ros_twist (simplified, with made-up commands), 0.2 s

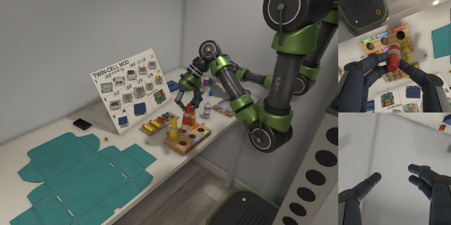R 669 -284 999, 99 5 -9, -8 93 -36, 50, tips 0 -34 146, 12 33 147, -12 34 147. L 372 237 1012, 3 0 -100, 42 91 1, 11, tips 0 13 144, 12 -18 146, -12 -11 145. Base. Camera -121 891 1545, 55 -61 -57, -73 -69 3

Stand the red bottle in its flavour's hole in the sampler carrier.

right_twist: {linear: {x: 0.000, y: 0.000, z: 0.000}, angular: {x: 0.00, y: 0.00, z: 0.00}}
right_gripper: {position: 0.050}
right_thumb: {thumb_x: 0.000, thumb_y: 0.000, thumb_z: 0.000}
right_index: {index_x: 0.000, index_y: 0.000, index_z: 0.000}
right_middle: {middle_x: 0.000, middle_y: 0.000, middle_z: 0.000}
left_twist: {linear: {x: -0.029, y: 0.064, z: -0.095}, angular: {x: -0.03, y: 0.04, z: 0.15}}
left_gripper: {position: 0.000}
left_thumb: {thumb_x: 0.000, thumb_y: 0.000, thumb_z: 0.000}
left_index: {index_x: 0.000, index_y: 0.000, index_z: 0.000}
left_middle: {middle_x: 0.000, middle_y: 0.000, middle_z: 0.000}
cmd_vel: {linear: {x: 0.000, y: 0.000}, angular: {z: 0.00}}
